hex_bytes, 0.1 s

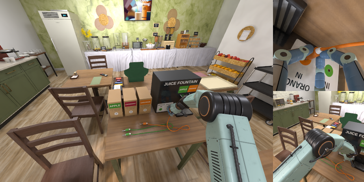R 310 642 599, -15 88 45, -94 0 -34, 10, tips 0 -19 147, 6 8 145, -6 8 143. Base. Camera 1496, 0 56 83, 100 0 0

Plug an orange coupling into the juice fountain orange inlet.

7E38018007497F2861E4D80087379A78D7B37668737C0773800800800
